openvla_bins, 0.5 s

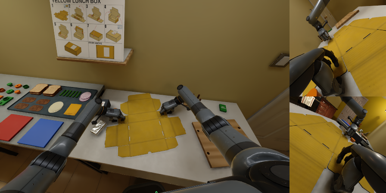R 160 138 838, -20 71 68, -97 -2 -25, 16, tips 18 24 107, 26 69 109, 6 44 75, -13 40 67. L -190 180 794, 20 65 73, -96 26 3, 16, tips 18 -24 107, 26 -69 109, 6 -44 75, -13 -40 67. Base. Camera 1503, 0 -69 -72

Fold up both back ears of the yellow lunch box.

128 130 129 128 128 128 49 127 127 129 128 128 128 128 128 128 128 128 128 128 129 130 128 128 128 43 128 128 128 128 128 128 128 128 128 128 128 128 128 128 128
